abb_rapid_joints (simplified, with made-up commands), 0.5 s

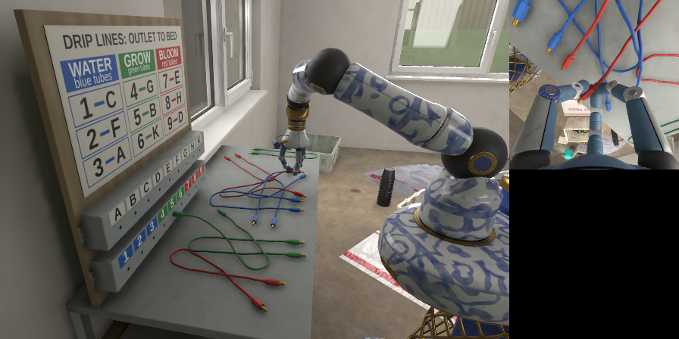R joints 25 61 -63 91 59 66 -12, 291 -459 75, 1 0 -100, 1 -100 0, 7, tips 0 -17 145, 9 7 143, -4 6 141. Torso joints 513. Base. Camera 608 530 529, -16 -90 -40, -98 18 0
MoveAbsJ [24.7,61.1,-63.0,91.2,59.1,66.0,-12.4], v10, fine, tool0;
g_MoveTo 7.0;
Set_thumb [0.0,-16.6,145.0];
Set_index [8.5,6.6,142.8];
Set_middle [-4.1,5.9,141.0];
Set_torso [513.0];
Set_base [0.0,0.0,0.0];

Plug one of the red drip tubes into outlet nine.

MoveAbsJ [24.4,56.0,-62.3,90.2,54.1,66.8,-25.7], v80, fine, tool0;
g_MoveTo 0.0;
Set_thumb [0.0,1.4,135.2];
Set_index [-8.1,-5.2,130.6];
Set_middle [9.3,-5.3,129.7];
